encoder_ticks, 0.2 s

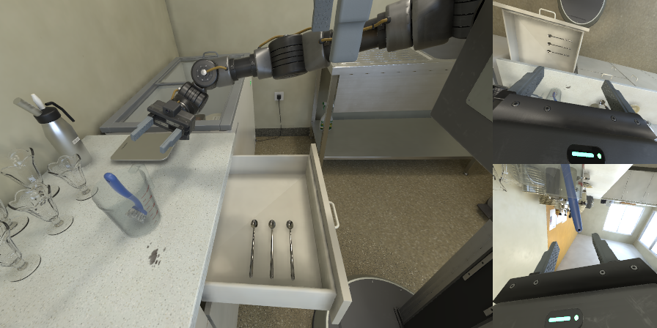R joints 68 25 -62 40 -46 53 15, 728 -141 395, 23 97 -5, -92 20 -35, 63. L joints 156 1 -118 105 -43 57 -158, 387 7 626, 0 0 -100, 0 100 0, 110. Torso joints 822. Camera 443 273 678, 12 -75 -65, -99 -9 -8
2822,2331,1348,2506,1525,2655,2216,63,3819,2059,710,3239,1561,2694,254,110,822

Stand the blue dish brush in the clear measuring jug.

2825,2347,1344,2513,1517,2668,2215,63,3819,2059,710,3238,1561,2694,254,110,822
